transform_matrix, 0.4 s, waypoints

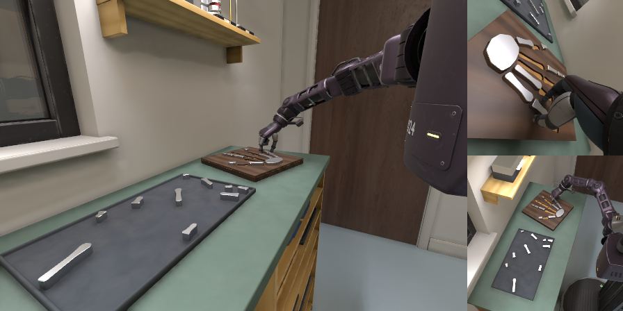R 426 -571 40, 12 -13 -98, 76 65 0, 18, tips 13 17 105, 13 60 106, 6 36 60, -8 34 53, -18 34 48. Base. Camera 229 302 260, 35 -90 -26, -93 -36 -2
matrix: -0.637 0.762 0.118 0.426 0.750 0.648 -0.133 -0.571 -0.178 0.004 -0.984 0.040; gripper: 0.018; thumb: 0.013 0.017 0.105; index: 0.013 0.060 0.106; middle: 0.006 0.036 0.060; ring: -0.008 0.034 0.053; little: -0.018 0.034 0.048
base: 0.000 0.000 0.000

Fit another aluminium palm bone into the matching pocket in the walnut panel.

matrix: -0.627 0.770 0.118 0.438 0.759 0.638 -0.134 -0.553 -0.178 0.005 -0.984 0.067; thumb: 0.013 0.019 0.104; index: 0.013 0.060 0.105; middle: 0.005 0.036 0.062; ring: -0.008 0.034 0.054; little: -0.018 0.033 0.049
